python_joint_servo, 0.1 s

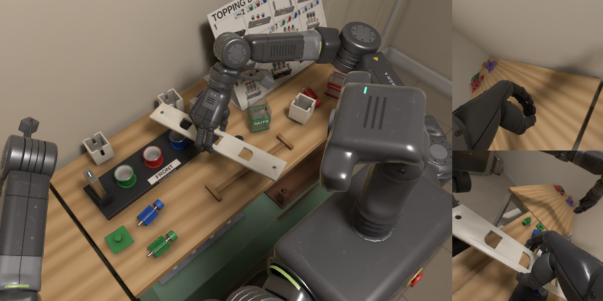R joints 99 29 -82 93 119 -72 -44, 434 -6 138, -1 -1 -100, -30 95 0, 52, tips 14 14 124, 24 80 125, 7 80 125, -10 43 56, -22 42 51. L joints 131 63 -112 98 69 -101 89, 497 449 201, -4 2 -100, -46 -89 0, 20, tips 14 -28 124, 24 -63 125, 5 -64 125, -10 -43 56, -22 -41 51. Torso joints 229. Base. Camera -15 331 905, 43 -36 -83, -65 -76 -1
right.servo_j([1.734, 0.502, -1.439, 1.626, 2.081, -1.260, -0.773])
right.gripper.move(0.052)
right.move_thumb(0.014, 0.014, 0.124)
right.move_index(0.024, 0.080, 0.125)
right.move_middle(0.007, 0.080, 0.125)
right.move_ring(-0.010, 0.043, 0.056)
right.move_little(-0.022, 0.042, 0.051)
left.servo_j([2.287, 1.094, -1.962, 1.711, 1.208, -1.764, 1.551])
left.gripper.move(0.020)
left.move_thumb(0.014, -0.028, 0.124)
left.move_index(0.024, -0.063, 0.125)
left.move_middle(0.005, -0.064, 0.125)
left.move_ring(-0.010, -0.043, 0.056)
left.move_little(-0.022, -0.041, 0.051)
torso.move(0.229)
base.move(0.000, 0.000, 0.000)

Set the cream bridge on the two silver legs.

right.servo_j([1.783, 0.487, -1.475, 1.625, 2.022, -1.158, -0.579])
right.gripper.move(0.037)
right.move_thumb(0.018, 0.051, 0.114)
right.move_index(0.022, 0.061, 0.121)
right.move_middle(0.006, 0.062, 0.120)
right.move_little(-0.021, 0.042, 0.051)
left.servo_j([2.288, 1.094, -1.961, 1.711, 1.209, -1.764, 1.551])
left.gripper.move(0.006)
left.move_thumb(0.017, -0.055, 0.113)
left.move_index(0.021, -0.048, 0.120)
left.move_middle(0.006, -0.051, 0.120)
left.move_little(-0.021, -0.041, 0.051)
